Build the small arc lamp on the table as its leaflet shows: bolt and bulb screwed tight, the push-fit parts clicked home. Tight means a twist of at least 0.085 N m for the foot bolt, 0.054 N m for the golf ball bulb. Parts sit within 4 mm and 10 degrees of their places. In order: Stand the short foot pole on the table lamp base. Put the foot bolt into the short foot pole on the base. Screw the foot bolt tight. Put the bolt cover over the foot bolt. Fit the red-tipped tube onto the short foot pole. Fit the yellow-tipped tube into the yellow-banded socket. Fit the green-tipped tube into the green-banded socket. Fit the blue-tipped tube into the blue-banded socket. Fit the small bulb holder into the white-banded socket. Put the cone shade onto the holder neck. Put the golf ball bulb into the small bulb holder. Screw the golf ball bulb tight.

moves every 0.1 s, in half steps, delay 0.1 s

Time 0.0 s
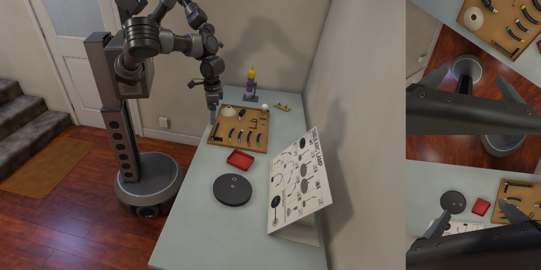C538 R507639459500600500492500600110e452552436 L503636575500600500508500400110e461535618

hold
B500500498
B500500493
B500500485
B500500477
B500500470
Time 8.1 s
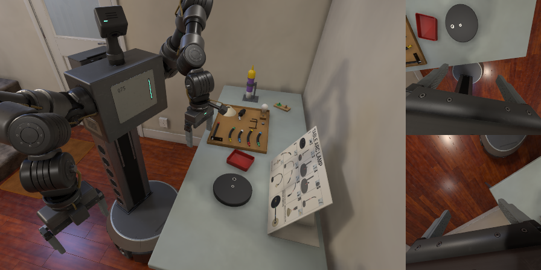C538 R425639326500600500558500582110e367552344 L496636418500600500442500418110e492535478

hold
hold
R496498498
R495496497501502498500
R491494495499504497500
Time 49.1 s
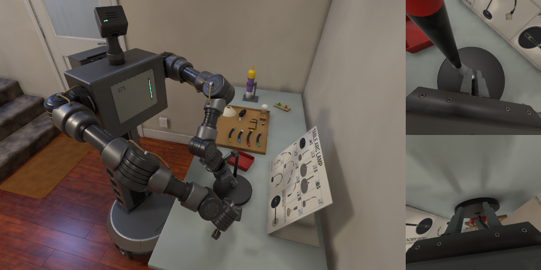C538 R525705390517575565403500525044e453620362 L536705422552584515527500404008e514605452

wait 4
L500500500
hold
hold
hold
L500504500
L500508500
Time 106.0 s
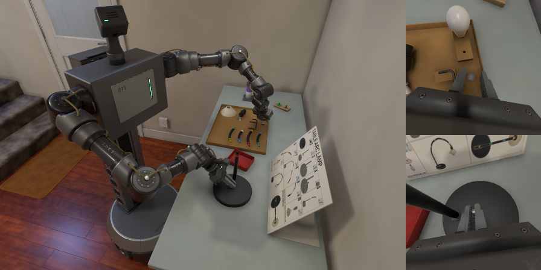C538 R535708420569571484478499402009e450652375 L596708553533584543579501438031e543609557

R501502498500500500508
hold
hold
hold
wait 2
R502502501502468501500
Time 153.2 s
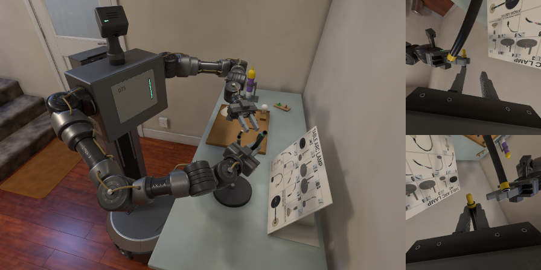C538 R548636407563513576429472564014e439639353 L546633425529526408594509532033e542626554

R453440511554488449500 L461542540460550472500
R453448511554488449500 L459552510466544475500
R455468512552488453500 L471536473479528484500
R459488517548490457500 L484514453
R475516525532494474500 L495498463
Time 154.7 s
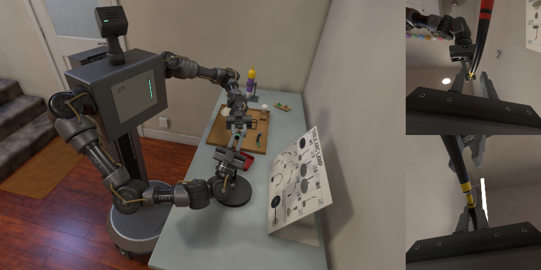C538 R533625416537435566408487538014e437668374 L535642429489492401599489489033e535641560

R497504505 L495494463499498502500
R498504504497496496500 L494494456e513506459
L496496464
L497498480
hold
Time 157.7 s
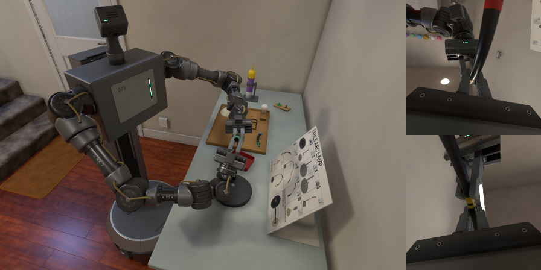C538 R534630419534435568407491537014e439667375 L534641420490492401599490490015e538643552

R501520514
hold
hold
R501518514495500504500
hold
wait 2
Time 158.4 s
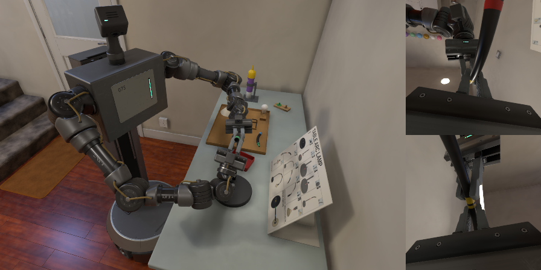C538 R534630419533436569407491537014e439666375 L534641420489491401599490490015e538643552

R501512512498500504500 L495482484496500500500
R501506507501500503500 L497488489497500501500
R500502504 L498492495500500500500
R499498502502500501500 L498496499
R498494499504500500500 L500500504503500499500
R497492496 L499502506
L499502506
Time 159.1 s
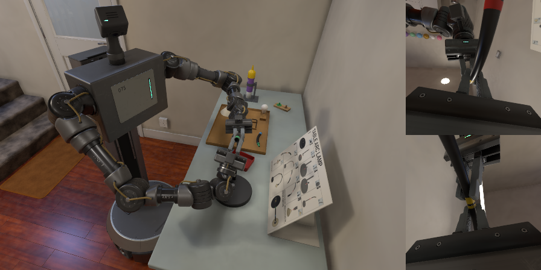C538 R534630419534435568407490536014e439667375 L534641420489491401599490490015e538643552

R497490496 L501502507
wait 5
R497494496 L499500502
R498496499501500498520 L498498499500500500519
hold
L498496499
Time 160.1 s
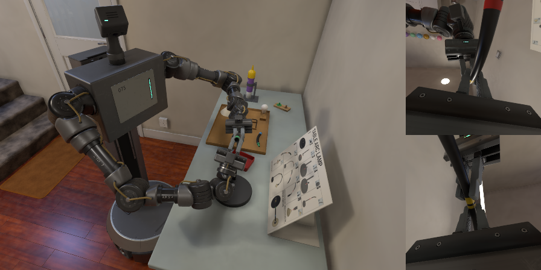C538 R534630419534435569407490536021e439667376 L534641420489491401599490490015e538643552

hold
R497504496 L501500507
R489522478 L509502543503500499500
R478542457 L521502579505500498500
R474550447 L554486581519502494500
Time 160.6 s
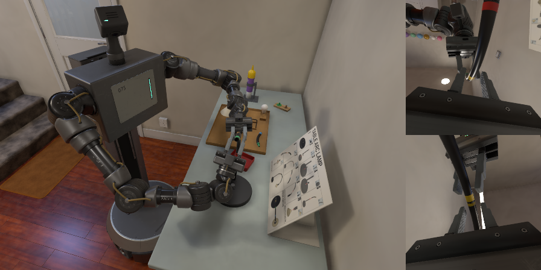C538 R533631418533435568407490536034e438667375 L534641423489492401599490490034e537642555

R478542457 L585468557532506490500
R487526473 L614460538546510486500
R495512488 L622472535556510484500
L620492555564510482500
L612514580569510480493
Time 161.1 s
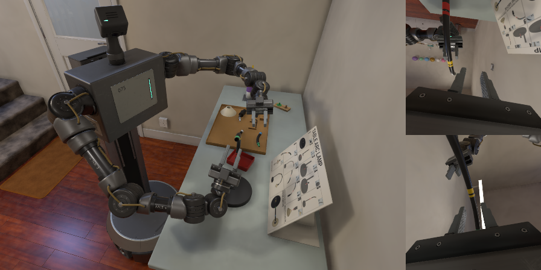C538 R528640409534435568407490536034e434668371 L559635438484527405597485479034e540622563

L593540602569510480500
L581556613567512481500e514406453
L565572621566512483500
L554580624561510483500
L541590624559510484500e501450478
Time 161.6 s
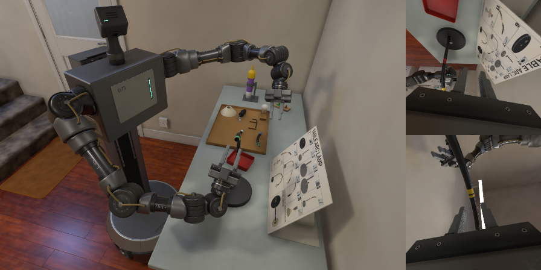C538 R528640409534435568407490536034e434668371 L580646465485575435591486462027e544599553

L530592622554510483500e498458487
L521596622549508485500e496474500
L513598620544508485500e496490507
L505602618541508488500e496506516
L498602614537508490500
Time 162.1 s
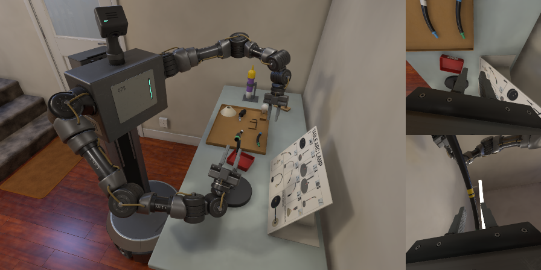C538 R528640409534435568407490536034e434668371 L587669494493596471587492451027e544591552

L491600611532506490500
L488602607530504491500
L489604589524504493500
L489608567519504494500
R501500498 L493596539513502498500
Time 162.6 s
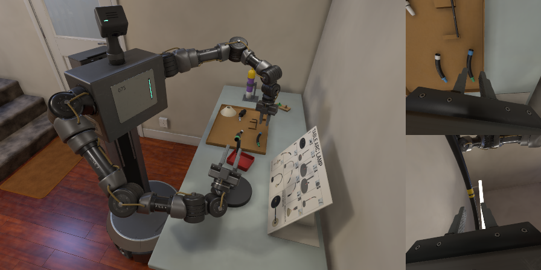C538 R528640409534435568407490536034e434668371 L585694520499600496584499446027e542599558

L498576517505500498500
L502540501
L500516500
hold
hold
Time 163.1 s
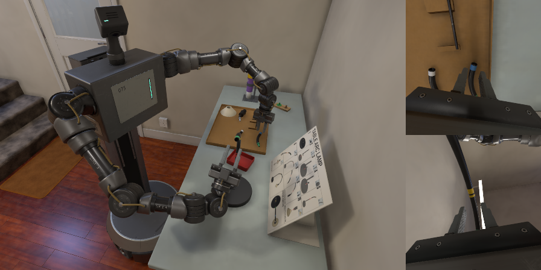C538 R528640409534435568407490536034e434668371 L584707523500600500584500446027e543606557

hold
hold
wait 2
L500516500
L500534500500502500500
L500542500
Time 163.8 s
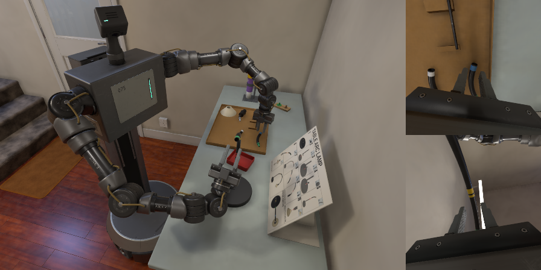C538 R528640409534435568407490536034e434668371 L584709523500600500584500446027e543607557

L502534501500502500473
L500518500
hold
hold
L500500500
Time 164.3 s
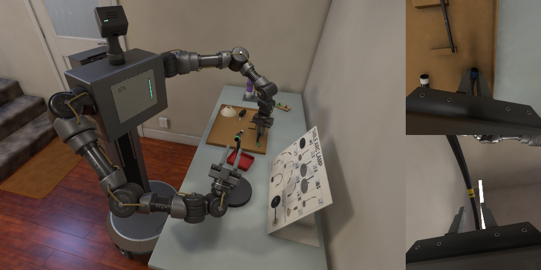C538 R528640409534435568407490536034e434668371 L584715523500600500583500445015e544611555

hold
R495498502497498501500 L500492500
R467492507480488499500 L500454500
R435486511462478496500 L496412495500498500500
R414480513446470494500 L473384474493494505500
R409482518438468494500 L445384450487488511500
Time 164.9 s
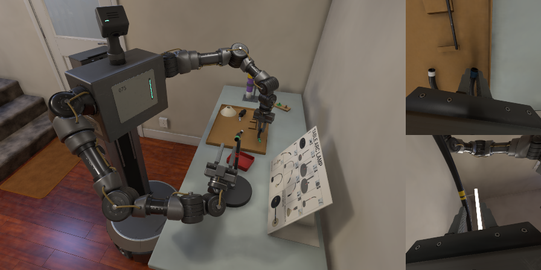C538 R521638411526447581404497528034e431664364 L584704523500600499584500446015e543606557

R423484522433472494500 L423406427482484517500
R437486525430476495500e497354419 L408426413477482522500
R447488526429480494500 L400436406478482529500
R453488525428484491500 L397436404480482533500
R460488524426488490500 L393434403487482534500e505482487
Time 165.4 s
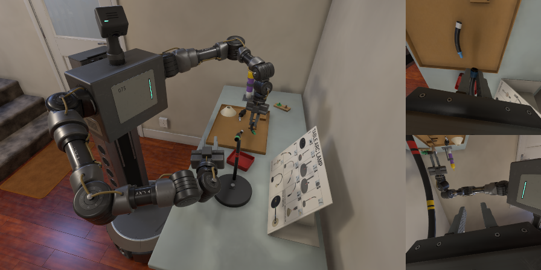C538 R504635417506500600401510506034e429634343 L564683504485597482590506458015e540599564

R466490521426492490500 L391434402490484536500e509480475
R475490521427496488500 L394434405495488536500
R482490522428498487500 L396434406498490538500
R491488522429500485500 L395434408503492538500
R497488523430502483500 L395434408507492538500
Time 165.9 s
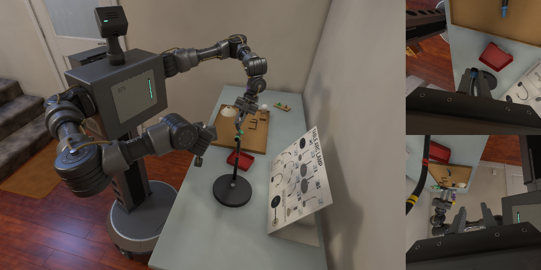C538 R497632422504558581402519492034e432598341 L538666481461588475590531468015e542594557

R506486523431504481500 L394432410514494537500
R512486524431504481500 L396432411518498534500e518478403
R521492529432506480500 L396434413523500533500e515476395
R527504530438506481500 L403438419524502531500e510482392
R524526527457504486500 L419448435521502525500e502486406
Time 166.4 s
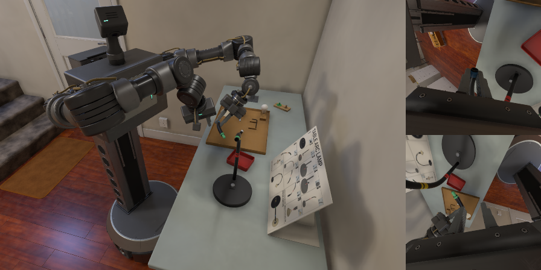C538 R500630428517590541405525483034e440568359 L515652461440578484579556476015e546590536

R519542519480502494500 L440460450516502517500e499492429
R511538508 L468478471509500509500
L487492486
hold
L499500502500500500500
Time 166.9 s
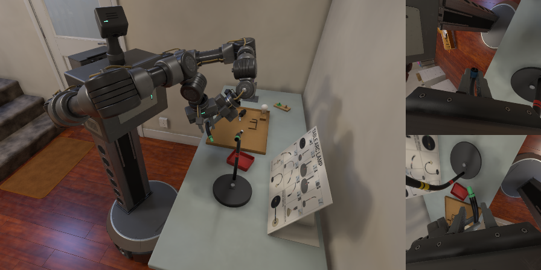C538 R504636431523595522406527480034e447564370 L502643451430571494571568483015e546588521

R498498504
hold
hold
L500500500
hold
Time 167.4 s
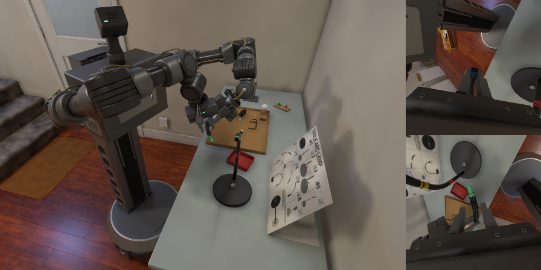C538 R504636432523595523406527480034e447564370 L502643451430571494571568483015e546588521

hold
hold
R502514501
R503528504498502499500
R505536507
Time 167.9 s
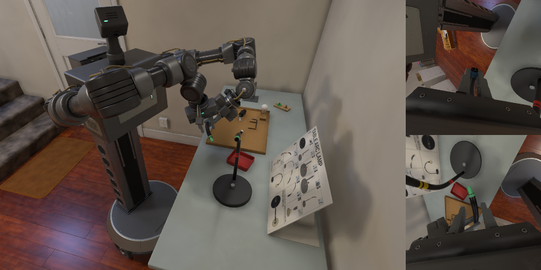C538 R504638432523595522406527480034e447565370 L502643451430571494571568483015e546588521

R507534508
R506528506
R504522505500500500466
R503512504
hold
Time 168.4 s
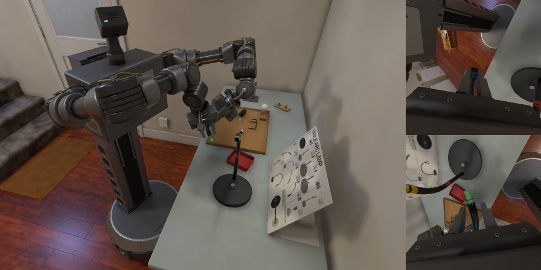C538 R505645433523595521406528480030e451569371 L502643451430571494571568483015e546588521

hold
hold
hold
L500500500500500500518
hold
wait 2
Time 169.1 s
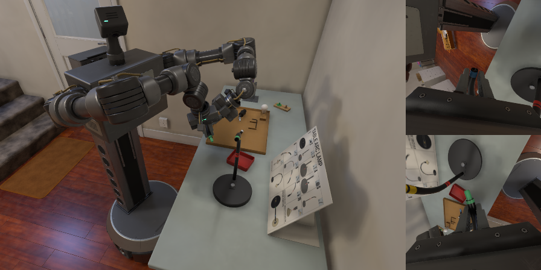C538 R505645434523595521406528480015e451570371 L502643451430571494571568483028e546588521

L503496499
L520478501
L539458503
L547448505e485444499
R496498495500496500500 L544454498496498498500e482440500
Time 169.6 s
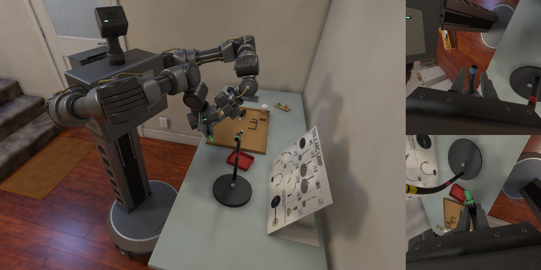C538 R505645434523595521406528480015e451570371 L506640451430571493571568483033e546585521

R485494476491478500500 L544458469480494491500
R473490456482458500500 L548456435459486483500
R466488441474442498500e469458490 L553452408442482476500
R465486434471436498500 L559446398434478474500
R472482433470434500500 L561442394432476475500
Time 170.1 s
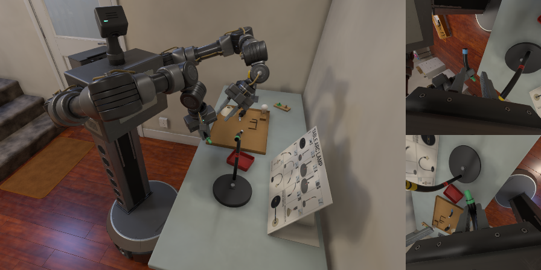C538 R501644426519597517414525455015e447565369 L518628441438573472579556474033e544578525

R480482435470432500500 L560442391432476475500
R489480435470432500500 L555448389436478475500
R495480436470432500500 L542462391443480479500
R501478437469432499500 L513492407462486487500
R505478439469432499500e481460524 L492516430
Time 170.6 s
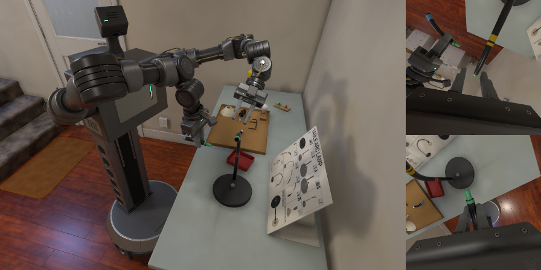C538 R496639410514599502454508412015e441555370 L531616414461556427592522468033e546587528

R510476442469432499500 L485520460
R514472444470432500500
R519470447470432500500
R524470447470432500500
R528470447471432498500
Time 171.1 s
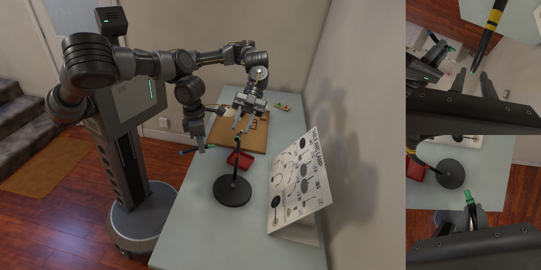C538 R499633396518597485510483402015e436547375 L530618405464551422593518469033e547591523

R533468447470430497500
R538468450470432497500e484478509
R542466454470432500500
R549464458470432500500
R556462462471432498500
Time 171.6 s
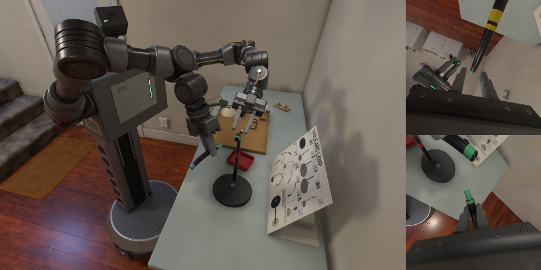C538 R508625383530592475561461431015e432542377 L530618405464551422593518469033e547591523

R564466468471434498500
R567472484473438499500
R556486514480456499500
R538502538489476499500
R519506537496490500500
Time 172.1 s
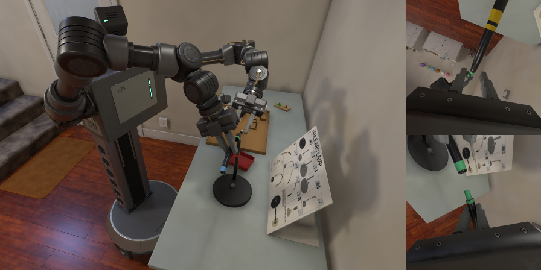C538 R521618377543587474584451477015e434542379 L530618405464551422593518469033e547591523

R506504519498496499500
hold
hold
hold
hold
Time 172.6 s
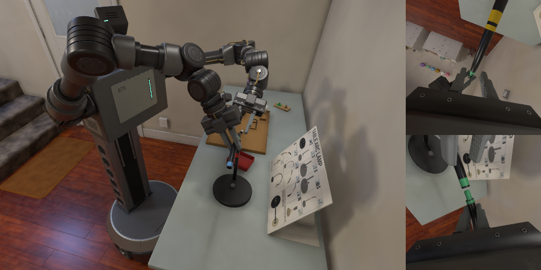C538 R525619382546585475585450485015e436542382 L530618405464551422593518469033e547591523

hold
hold
R500500500502502505500 L493510483
R501500503502502508500 L487520468
R501500503501502507500 L485524465
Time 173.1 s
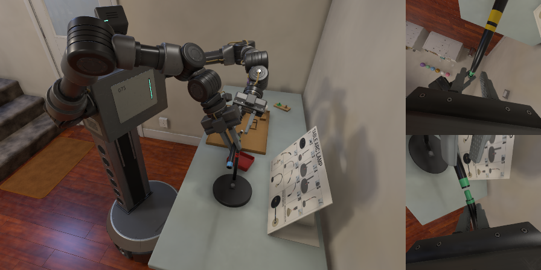C538 R525619382545586475586451485015e436542382 L530619404464551422593518469033e547591522

L490520472
L492512485
hold
R499498502
L500498500501500498467
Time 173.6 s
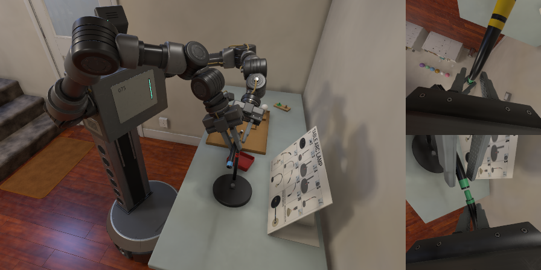C538 R525619383542587475587454484015e438542384 L527623398464551422593518469033e547593516

hold
L500500500
hold
hold
R500500504
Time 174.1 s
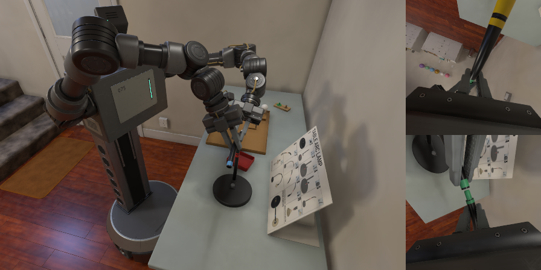C538 R525619383542587475587454484015e438542384 L527623398465552422594517469015e547593516

R502502508
R503504511
R503504511
hold
hold
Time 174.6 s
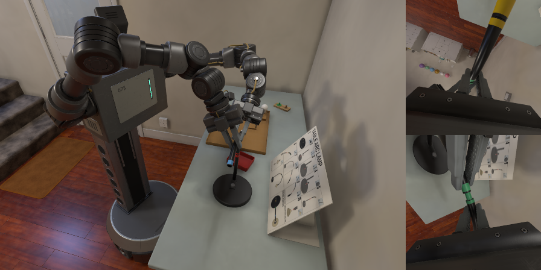C538 R526620385542587475587454484015e439543385 L527623398465551422594517469015e547593516

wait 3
R502502510
R504506518
R507506522502498501500 L498500495499500502500
R505506516 L497500489497498501500
R504506514504498500500 L495500484
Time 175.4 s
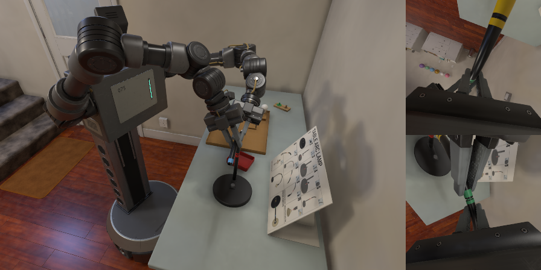C538 R526620387542587475587454484015e440543386 L527623398465551422593517469015e547593516

R504506518 L492500477495498502500
R507508522504496500500 L491500475
R508508527 L492498473
R507506526507494499500 L490498472
R507506526
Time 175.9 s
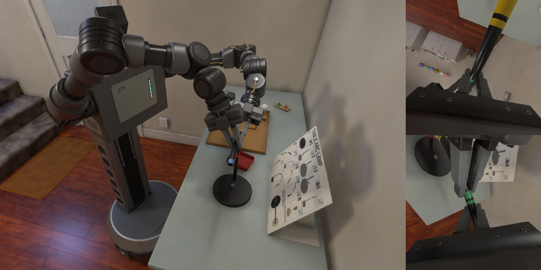C538 R526621387541588475587454483015e440544386 L527623398465551421594518470015e547593516

hold
hold
hold
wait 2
R504502518504496500500 L493498478496500500500
R503500511503498499500 L495496484498500499500
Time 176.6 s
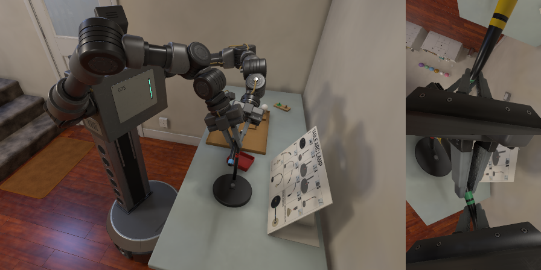C538 R526621387541588475587454483015e440544386 L527623398465551421594518470015e547593515

R502498505501498498500 L496496491
R500496500501500498500 L497498496501500498500
R497494496 L499498502
R497494494498502499500 L502498505503502499500
hold
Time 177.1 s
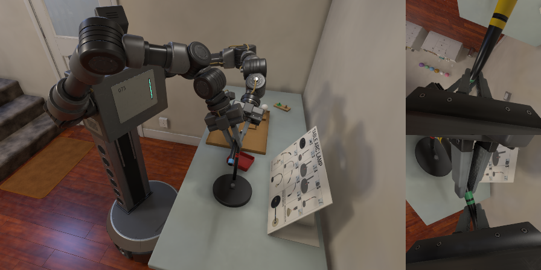C538 R526621388541588475588454484015e440543386 L527623398465551421594518469015e547593516

R498494492
hold
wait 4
R498496495501500498500 L500498500501500498500
R497498496501500498519 L497498496501500498519
R499498497 L498498495
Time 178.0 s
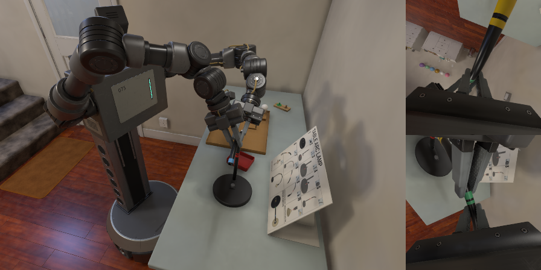C538 R527621388541588475588454484015e440543387 L527623398465551422593518469015e547593516

hold
hold
R497496501 L503496506e500492509
R486470509e481478510 L515480535e500482534
R473442517 L531466569501500498500
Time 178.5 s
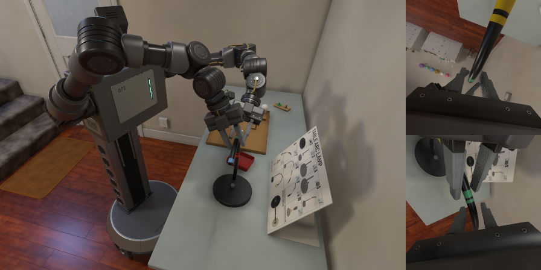C538 R526620387542588475587454484034e440543386 L527622398465552422593517469034e547592516

R466430521 L546472601508502493500
R469440520 L555496618518506487500
R481464510 L561528620526510485500
L561550616530510482500
L555566613530510482500
